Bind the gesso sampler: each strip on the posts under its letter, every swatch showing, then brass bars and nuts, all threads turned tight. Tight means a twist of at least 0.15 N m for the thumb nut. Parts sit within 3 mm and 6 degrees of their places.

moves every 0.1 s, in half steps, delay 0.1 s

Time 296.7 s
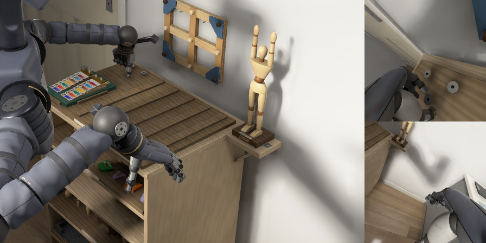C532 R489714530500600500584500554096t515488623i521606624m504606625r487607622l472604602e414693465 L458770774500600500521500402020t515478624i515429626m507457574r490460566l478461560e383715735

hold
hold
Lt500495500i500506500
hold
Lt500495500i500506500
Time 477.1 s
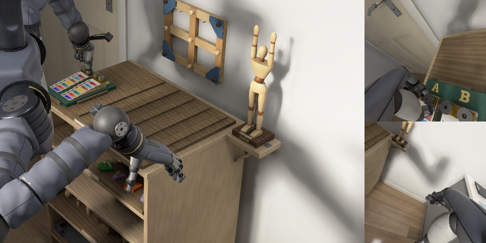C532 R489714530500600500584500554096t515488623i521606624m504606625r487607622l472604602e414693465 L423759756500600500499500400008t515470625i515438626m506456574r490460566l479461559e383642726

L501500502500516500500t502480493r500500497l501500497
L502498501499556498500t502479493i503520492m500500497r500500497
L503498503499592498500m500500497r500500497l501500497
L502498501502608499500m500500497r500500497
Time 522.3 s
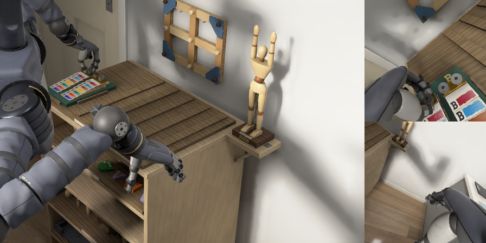C532 R489714530500600500584500554096t515488623i521606624m504606625r487607622l472604602e413692465 L423759756500600500418500442012t516468624i524440626m505442624r490459562l479461557e363646723

L500500500500532500500t501472489
L500500500500534500500t501470487i496518492m500511494r500499497l500500498
L500500500500534500500t500467485i497521491m500512494l500500498
L502500499500534500500t499464483i497523490m500513493r500499497l500500498
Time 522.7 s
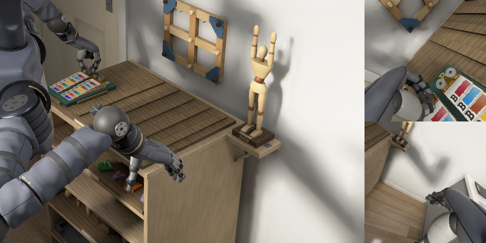C532 R489714530500600500584500554096t515488623i521606624m504606625r487607622l472604602e413692465 L423759756500600500408500462012t519468624i523439626m505443624r490459559l479460554e355651723

L502500499500534500500t497465483l500499498
L502500499500534500500i492520491r500499498e473538502
L504500499499532498500t500465483i490514494m500514493l500499499
L504500499499520498500
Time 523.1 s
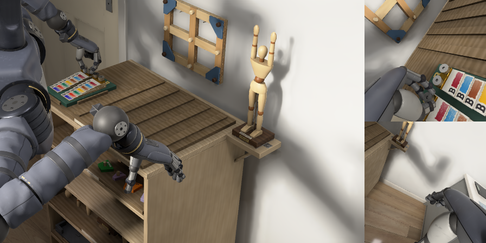C532 R489714530500600500584500554096t515488623i521606624m504606625r487607622l472604602e414693465 L423759756500600500401500486007t521466623i530444625m505443624r490458557l478459552e350659723

L504500499500508500500i491517492m500514492r500499499l500499499
Lt497467483i492522490m499514492
L503500495498502501500
L503500495
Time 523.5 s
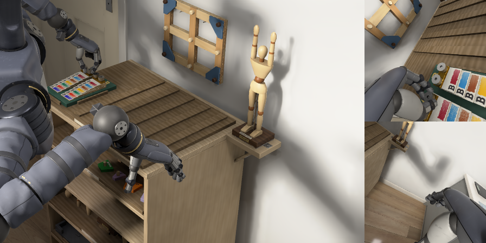C532 R489714530500600500584500554096t515488623i521606624m504606625r487607622l472604602e414693465 L423759757500600500400500492009t524466624i525439626m506444623r490457556l478458551e349660724

L503500497500502500500
Li497524490m501512494
hold
L503500497500500500500t495466483i495522491m500511494
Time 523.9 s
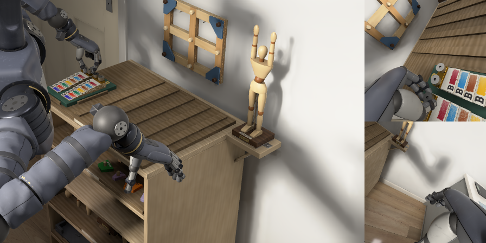C532 R489714530500600500584500554096t515488623i521606624m504606625r487607622l472604602e414693465 L423759757500600500400500494009t524466624i528440626m506445623r490457556l478458551e349660724

Lt497466483i490519492m499513493
hold
hold
Lt499468485m500513493
